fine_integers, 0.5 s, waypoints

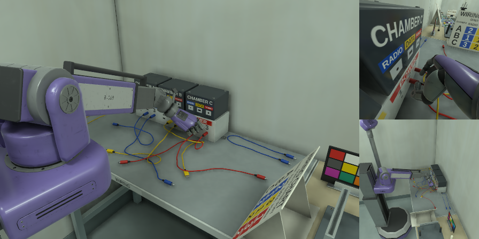R 696 146 810, 51 7 -86, 12 -99 0, 6, tips 17 30 104, 18 66 105, 6 36 86, -9 32 78, -18 32 70. Base. Camera -117 -579 1423, 63 63 -46, 70 -71 -2
69574,14623,81032,-29852,-1833,-8301,613,1748,2982,10399,1778,6583,10486,609,3607,8622,-886,3151,7837,-1818,3175,6982,0,0,0

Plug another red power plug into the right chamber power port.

65918,1498,84776,-30632,7261,-6530,443,1749,3071,10375,1821,6364,10467,617,3635,8739,-884,3106,7801,-1739,3219,7094,-15,-8,1
